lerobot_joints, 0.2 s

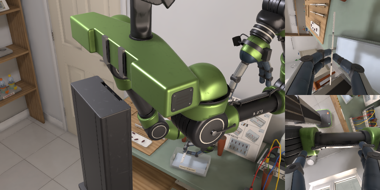R joints 4 80 131 3 109 -2, 245 -237 1645, 0 0 -100, 100 0 0, 126, tips 0 -75 146, 12 74 147, -12 74 147. L joints -11 16 62 -8 -87 137, 468 241 934, -45 65 -61, 35 -50 -79, 0, tips 0 7 145, 12 -10 147, -12 -9 147. Torso joints 842. Base. Camera -432 -760 2128, 45 72 -54, 85 -53 0
{"right_j1.pos": 3.9, "right_j2.pos": 80.0, "right_j3.pos": 131.2, "right_j4.pos": 2.7, "right_j5.pos": 108.9, "right_j6.pos": -2.2, "right_grip.pos": 100, "right_thumb_x.pos": 0.0, "right_thumb_y.pos": -74.9, "right_thumb_z.pos": 145.6, "right_index_x.pos": 11.5, "right_index_y.pos": 73.6, "right_index_z.pos": 146.7, "right_middle_x.pos": -11.5, "right_middle_y.pos": 73.6, "right_middle_z.pos": 146.7, "left_j1.pos": -10.9, "left_j2.pos": 16.4, "left_j3.pos": 61.9, "left_j4.pos": -8.4, "left_j5.pos": -86.9, "left_j6.pos": 137.1, "left_grip.pos": 0, "left_thumb_x.pos": 0.0, "left_thumb_y.pos": 6.9, "left_thumb_z.pos": 145.1, "left_index_x.pos": 11.5, "left_index_y.pos": -9.9, "left_index_z.pos": 146.6, "left_middle_x.pos": -11.5, "left_middle_y.pos": -9.0, "left_middle_z.pos": 146.7, "t1.pos": 841.7, "forward.pos": 0.0, "left.pos": 0.0, "turn_left.pos": 0.0}

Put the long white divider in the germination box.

{"right_j1.pos": 3.9, "right_j2.pos": 80.1, "right_j3.pos": 131.2, "right_j4.pos": 2.6, "right_j5.pos": 108.8, "right_j6.pos": -2.1, "right_grip.pos": 100, "right_thumb_x.pos": 0.0, "right_thumb_y.pos": -74.8, "right_thumb_z.pos": 145.6, "right_index_x.pos": 11.5, "right_index_y.pos": 73.6, "right_index_z.pos": 146.8, "right_middle_x.pos": -11.5, "right_middle_y.pos": 73.6, "right_middle_z.pos": 146.8, "left_j1.pos": -8.4, "left_j2.pos": 13.9, "left_j3.pos": 70.2, "left_j4.pos": 0.0, "left_j5.pos": -92.7, "left_j6.pos": 125.3, "left_grip.pos": 0, "left_thumb_x.pos": 0.0, "left_thumb_y.pos": 2.5, "left_thumb_z.pos": 143.4, "left_index_x.pos": 11.5, "left_index_y.pos": -5.2, "left_index_z.pos": 144.8, "left_middle_x.pos": -11.5, "left_middle_y.pos": -3.7, "left_middle_z.pos": 145.1, "t1.pos": 841.7, "forward.pos": 0.0, "left.pos": -0.1, "turn_left.pos": 0.0}
